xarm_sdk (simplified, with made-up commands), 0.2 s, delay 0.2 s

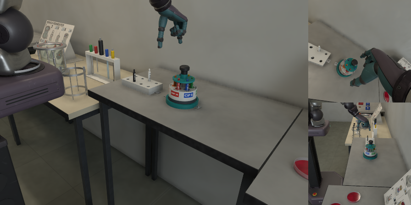R 503 -223 253, 3 -1 -100, 98 -21 3, 61, tips 15 -5 124, 15 98 126, 6 43 74, -10 40 66, -21 39 60. Base. Camera -222 -680 422, 73 53 -43, 59 -80 2
arm.set_servo_cartesian([503.2, -222.9, 253.1, 178.1, 0.1, 77.6])
arm.set_gripper_position(540)
arm.move_thumb(14.7, -5.1, 124.4)
arm.move_index(15.0, 98.3, 125.7)
arm.move_middle(6.5, 43.4, 74.0)
arm.move_ring(-9.7, 40.0, 65.9)
arm.move_little(-21.2, 39.1, 59.5)
base.move(0.0, 0.0, 0.0)

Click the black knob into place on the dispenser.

finish()
